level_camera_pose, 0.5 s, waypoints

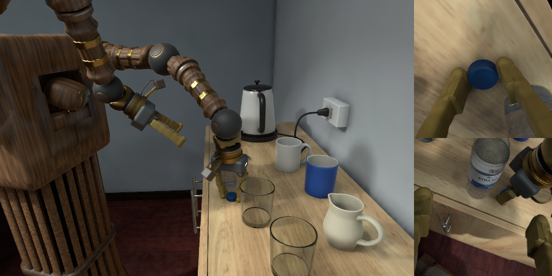R -89 236 670, 76 64 12, 15 0 -99, 100. L 48 397 613, 5 99 11, -90 0 45, 30. Camera 413, -2 35 94, 100 5 0
R478559417576564512515500401100 L512599403505599511410500545030

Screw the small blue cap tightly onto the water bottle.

R497575421 L512553405503599512403500525001
